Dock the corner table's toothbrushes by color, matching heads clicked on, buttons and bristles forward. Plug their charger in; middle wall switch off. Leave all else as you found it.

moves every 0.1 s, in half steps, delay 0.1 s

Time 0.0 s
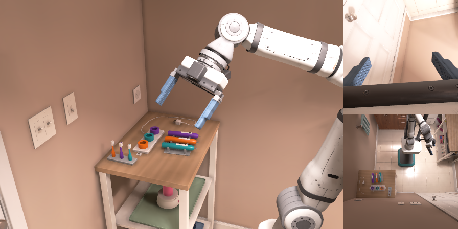C527 R503589421445574461574522437110e622581433

hold
B500500498
B500500494
B500500486
B500500476
B500500466
R501500502 B500500457
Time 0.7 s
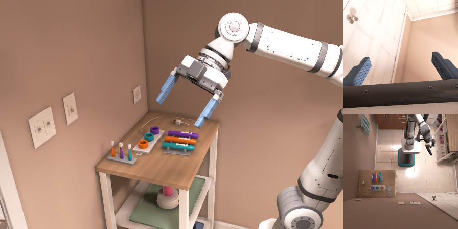C527 R503589423444574462573522435110e622581433

B500500449
B499501440
B499501432
B499501424
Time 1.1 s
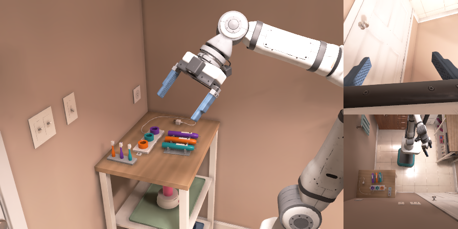C527 R503589433441574468567522429110e622581432

R501500502 B500501417
B501501408
R499500503 B500503402
B500503395
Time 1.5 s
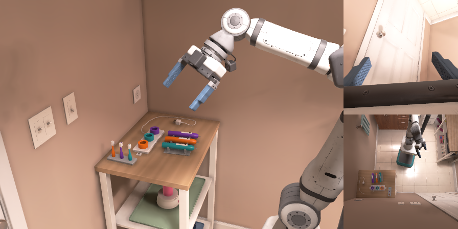C527 R505589450436574477554522419110e622581430

R500500500500502500500 B500503390
B499504385
B498505384
B501502385
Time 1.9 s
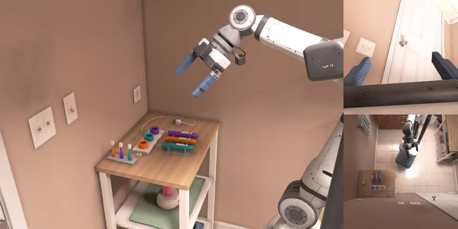C527 R512589474433574493534522409110e621581426

B502504382
B499508386
B501506387
B501503386
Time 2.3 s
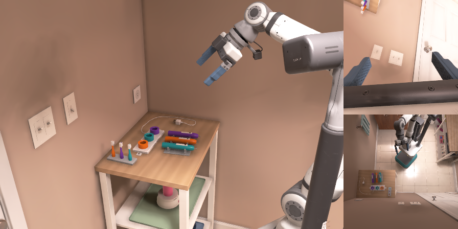C527 R525589495433574510509522403110e620581423

B497509391
B497508397
B501501408
B499505404
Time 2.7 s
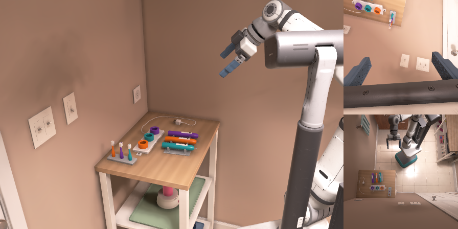C527 R544589513439574529483523404110e617581420

B499508407
B503502413
B503503412
B501508419
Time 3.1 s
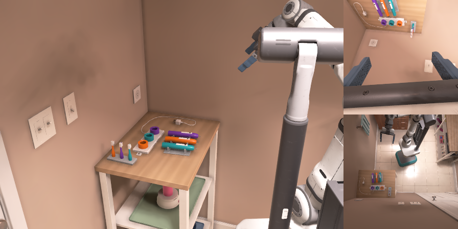C527 R568589527447574542461523411110e615581418

B503505425
R508500504 B504504428
B501507434
B502507438
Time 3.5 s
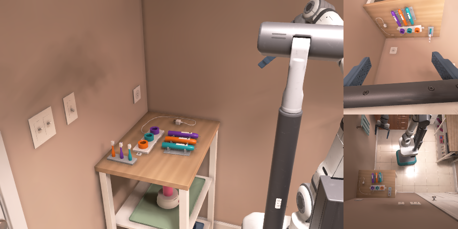C527 R588589534455574550445522419110e612581417

B503505446
B502507452
R493500498500498500500 B501508459
R490498495 B502506467
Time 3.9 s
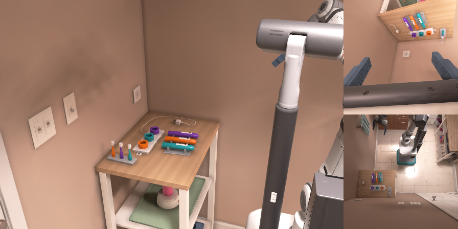C527 R599589535461574555436522426110e610581416

B501507474
hold
B503507491
R501500502 B509507499
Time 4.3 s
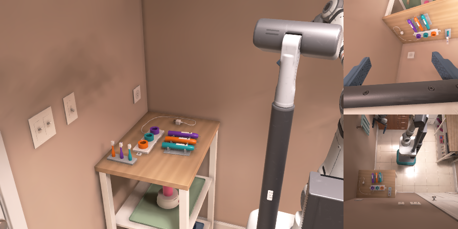C527 R603589535464574557433522429110e610581417

B515507505
B521507512
B527507517
B534507521
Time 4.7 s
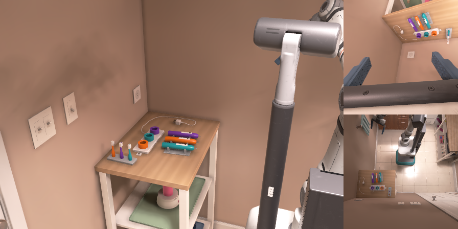C527 R602589541463574556435522428110e612581422

B539506523
B543505527
B547505534
R498500501 B550505539
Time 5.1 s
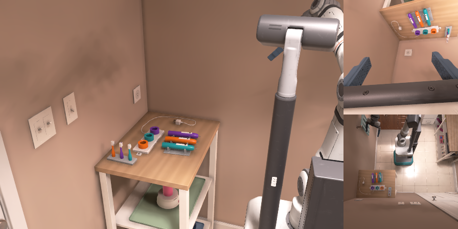C527 R599589555458574553441522423110e618581438

B553505544
B556505548
B558505551
B557504552
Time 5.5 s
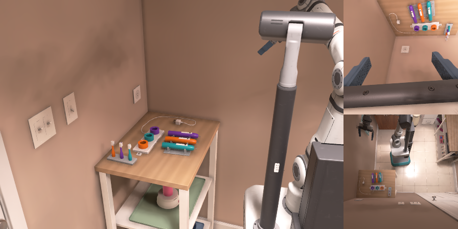C527 R591589574452574548450522416110e624581460

B556504552
B556506551
B555506549
B551504545
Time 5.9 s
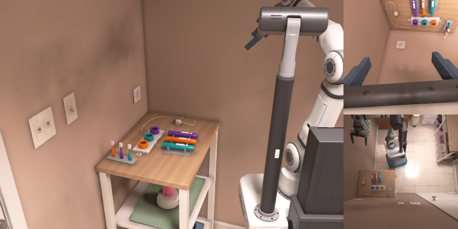C527 R580589594446574541462522410110e628581485

B548505541
B545505535
B540505531
B535505526
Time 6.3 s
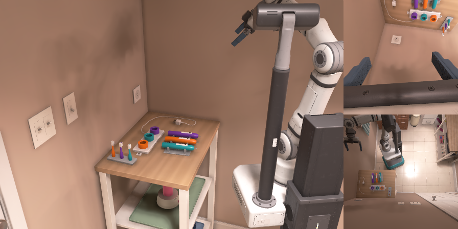C527 R567589610442574534474522406110e629581507

B530505520
B524505512
R502500499 B517505506
B511505503
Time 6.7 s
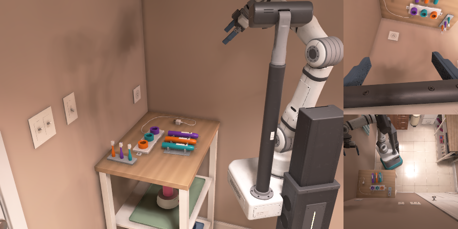C527 R559589618439574529481522404110e629581521

hold
hold
hold
hold
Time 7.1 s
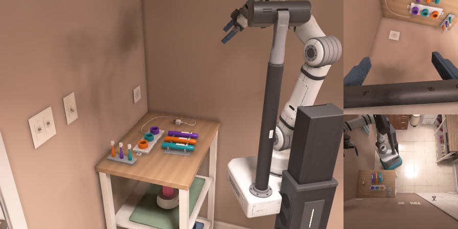C527 R559589620439574529481522404110e628581523

R498502501500498500460 B500500500
R491508499503492497460
R482518498508484493460
R468536501515472488460
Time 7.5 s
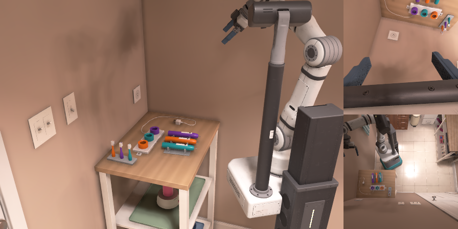C527 R558590619439574528484523404107e628581523

R456552501521460486460
R448558497524452483460
R444562499526448482466
R442566499527448482500
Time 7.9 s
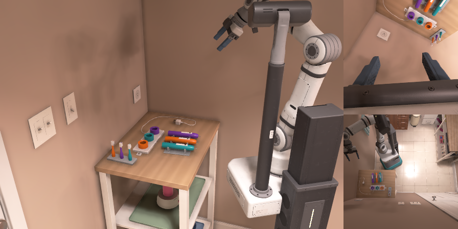C527 R550600619440577522513537408071e629580528

R444566499527448482500
R446564496526448482500
R444566499526448484500
R444568499526446484500
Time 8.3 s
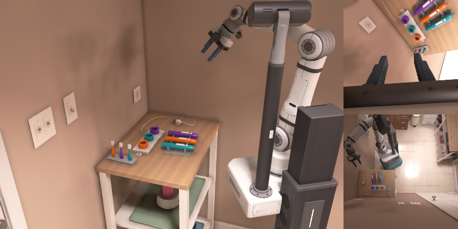C527 R538614619443581515551549429046e627578536

R446566496526446484500
R446566496526448484500
R446566498526448484500
R446566498526448484500
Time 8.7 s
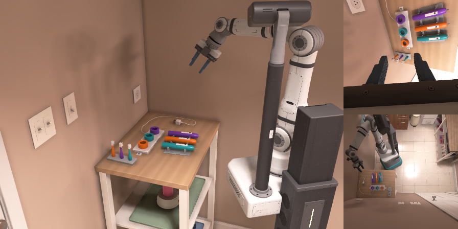C527 R526629618448585509579551466046e621577546

R446566498527446486500
R448566497527446486500
R448568497527448486500
R446568498527448486500
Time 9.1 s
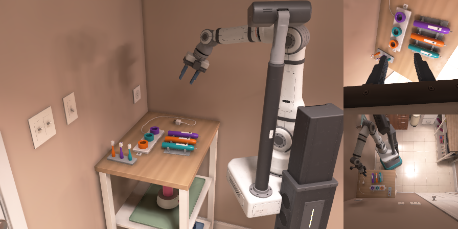C527 R514643617455589507589544509046e612577554

R448566497527446486500
R448566497525446487500
R448568497525446487500
R448568497525446487500
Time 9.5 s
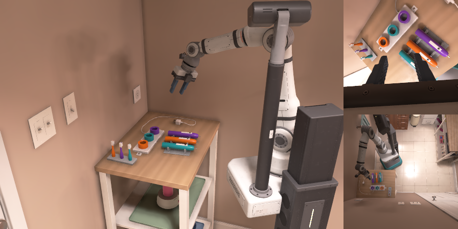C527 R503658617461592508581529551046e600579561

R448566497525446487500
R451562498525448487500
R455558499524452489500
R468544499516464492500
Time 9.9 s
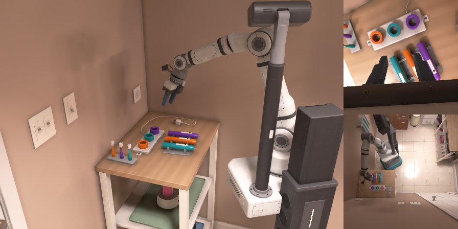C527 R492672616467594511555510583046e587583567

R480528498511478496500
R491512499506490498500
R497504499502496499500
R500500500
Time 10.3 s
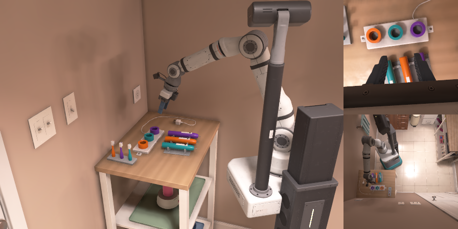C527 R487679616469594513538500592046e581585569

hold
R503500501
R516508503501498497500
R536520504504496492500
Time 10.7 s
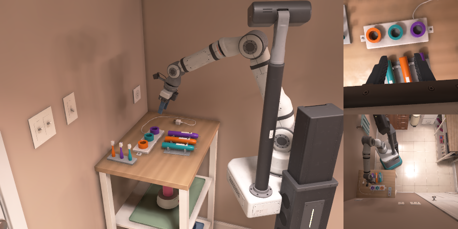C527 R487679616469594513538499593046e581585569

R565538509508492487500
R588554514510488481500
R597560517510486480500
R593560516510488480500
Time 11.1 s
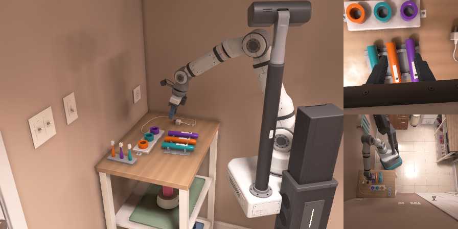C527 R502688619478596517530490595046e584584568

R572550513509490482500
R547534507506492487500
R520516503
R507504502
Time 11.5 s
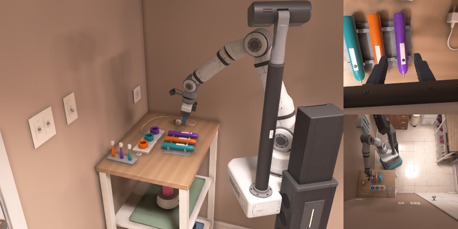C527 R515698621487597521522483596046e586584569

hold
R500500500
R498502501
R499514503
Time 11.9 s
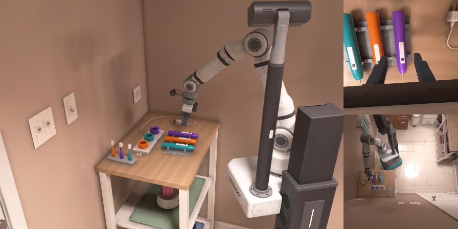C527 R516698621487597521522482596046e586584569

R499530504
R501554510
R501574515
R501578515
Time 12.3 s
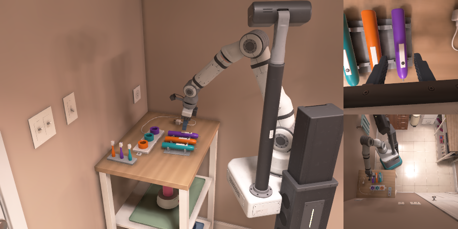C527 R516706622487597521522483596046e582586572

R501568510
R503546508
R502528506500500500460
R501514502500500500460
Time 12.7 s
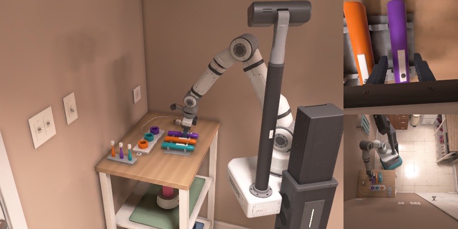C527 R516719625487597521522483596046e574591578

R500506500500500500460
R500502500500500500465
hold
hold
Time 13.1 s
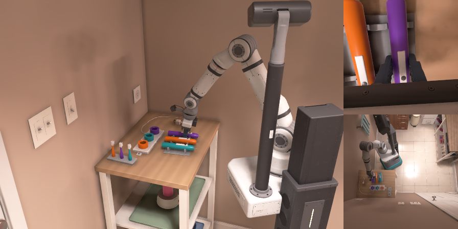C527 R516721625487597520522483596028e573592579

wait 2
R500490500500502500500
R500478500498504501500
R498466501495510504500
R496460499490520508500
R489462500482534510500
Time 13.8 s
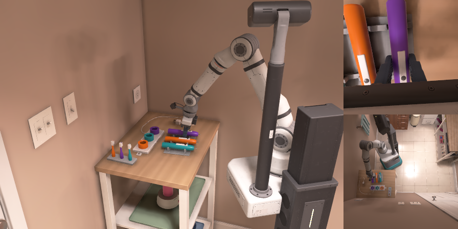C527 R516717625487597519526485595028e575590578

R485468499475542513500
R481474500470546517500
R479476501468548518500
R477478500468546518500
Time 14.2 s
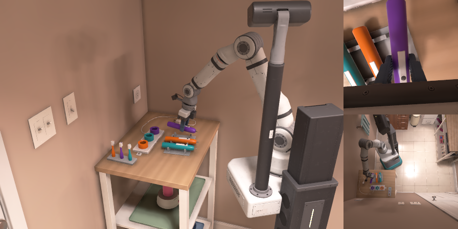C527 R513710625482598507553504585028e578589579

R475478500468546518500
R473478501466544518500
R473478503464544519500
R472480504464544519500
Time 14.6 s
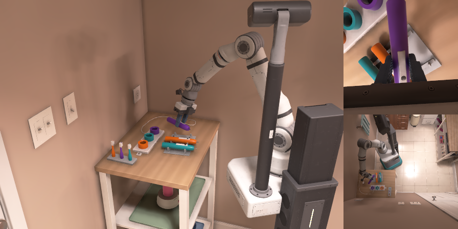C527 R508705625469595492576529558028e580590582

R472478504464542519500
R470478504464542519500
R470478506462542520500
R470478506462540520500
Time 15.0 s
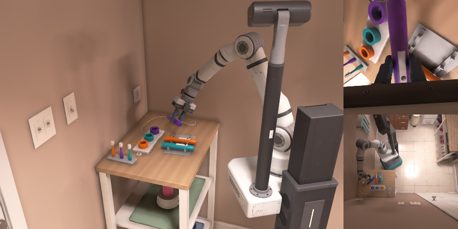C527 R501701626452586481583551521028e580591586

R469478509463540522500
R469478509461540520500
R470476511461540520500
R470478511461540520500
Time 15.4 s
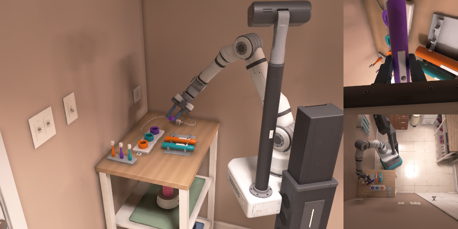C527 R495696627434571475575563480028e580593590

R470480511461540520500
R468480511461540520500
R469480513461538520500
R471482513460538518500
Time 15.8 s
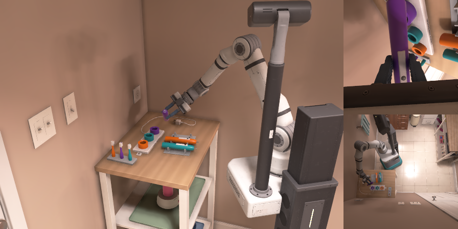C527 R488692630418553479554560442028e579594592

R471484513458538519500
R471486513459538521500
R471490514459538521500
R473494514458536519500
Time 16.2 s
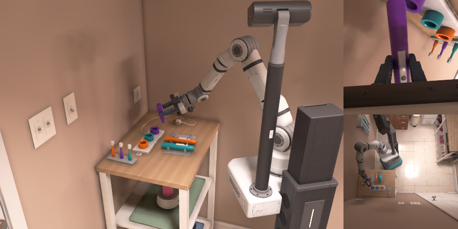C527 R481689633407536490526544414028e577596594

R476500515458536519500
R477506514460534518500
R481510511464532517500
R486508509473524514500
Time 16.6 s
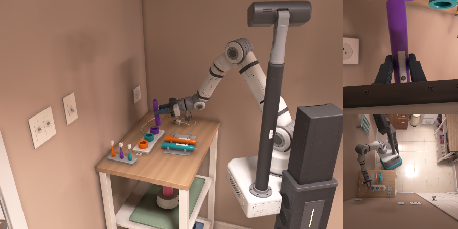C527 R476689636403522507497516401028e571599594

R491506505482516509500
R497502503491508503500
hold
R499498498
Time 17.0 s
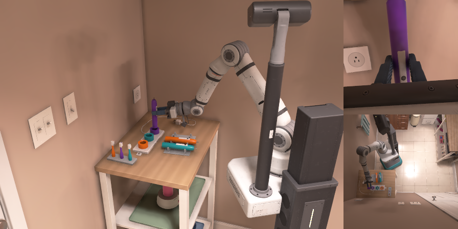C527 R474690637403518517483500401028e568601594

hold
hold
hold
R502502499
R502506499
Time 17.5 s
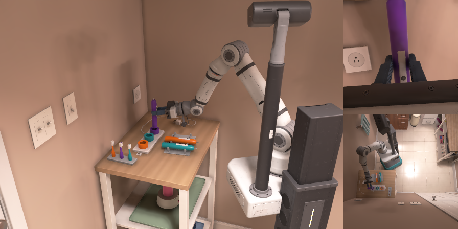C527 R474690637403518517483500401028e568601593

R500510500
R500510500
R500510500
R500512500
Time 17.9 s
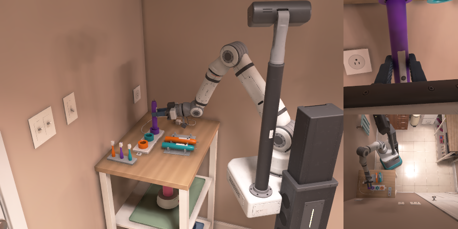C527 R474692637403518517483500401028e567602594

R500512500
R502514499
R504512499
R502510499500500500500
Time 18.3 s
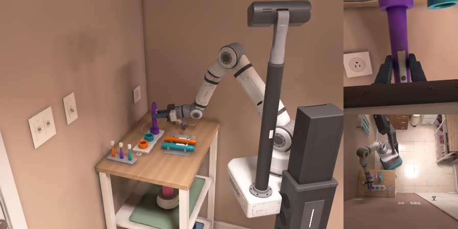C527 R473695637403517517483500401028e566604596

R502512499
R502510499
R502510499
R502510499
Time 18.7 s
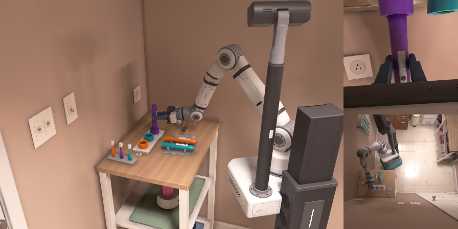C527 R473697637403516517483500401028e564606597

R502512499
R502512499
R502516499
R502518499
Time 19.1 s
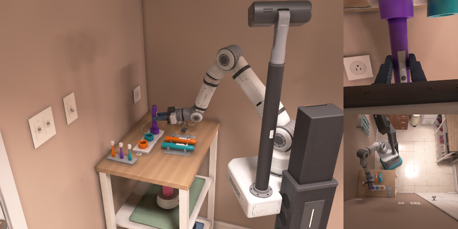C527 R473698637403516517483501401028e563607598

R498500501500500500500
hold
hold
hold
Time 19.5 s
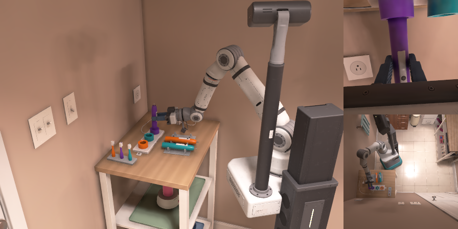C527 R473698637403516517483501401028e563607597

hold
R500500500500500500518
hold
hold
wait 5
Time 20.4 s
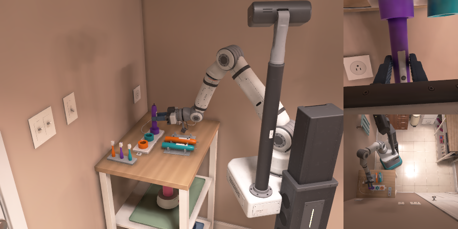C527 R473698637403516517483501401035e563607598

hold
hold
hold
hold
